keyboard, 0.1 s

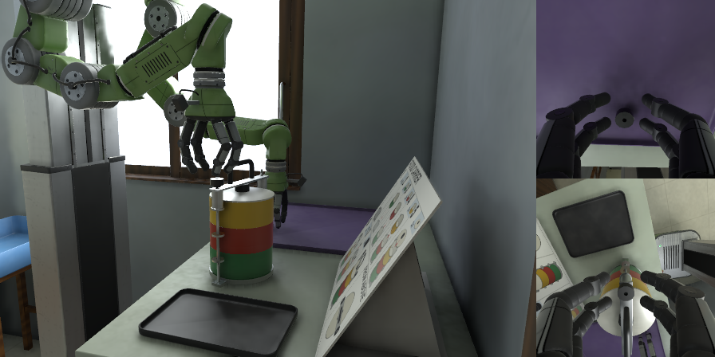R -111 129 793, 0 100 0, -86 -1 52, 38, tips 19 -27 147, 18 27 147, -18 27 147, -18 -27 146. L 22 351 1180, -1 100 0, -26 0 -96, 39, tips 18 28 147, 18 -27 147, -18 -27 147, -18 27 146. Base. Camera 384, 0 19 98, 100 -1 0

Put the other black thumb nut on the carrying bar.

L> f3 x8 thumb 0 -5 0 index 0 4 0 middle 0 4 0 ring 0 -4 0
